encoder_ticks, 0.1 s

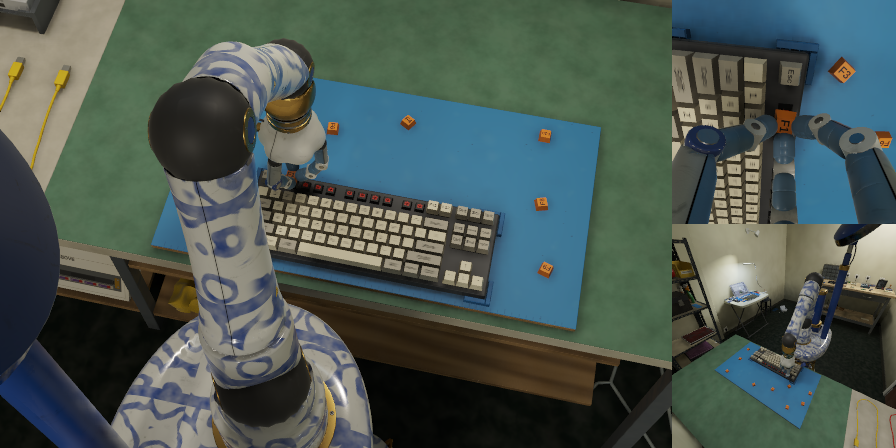R joints -32 17 -25 124 12 41 23, 417 59 922, 0 0 -100, 91 -41 0, 8, tips 0 -15 147, 13 8 147, -5 3 145. Torso joints 524. Base. Camera -254 -189 2132, 44 13 -89, 22 -97 -3
1687,2245,1760,3462,2180,2510,2308,8,0,-15,147,13,8,147,-5,3,145,524,0,0,2048

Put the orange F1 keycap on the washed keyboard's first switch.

1693,2251,1765,3463,2184,2503,2292,0,0,-11,145,8,5,144,-2,2,144,524,0,0,2048
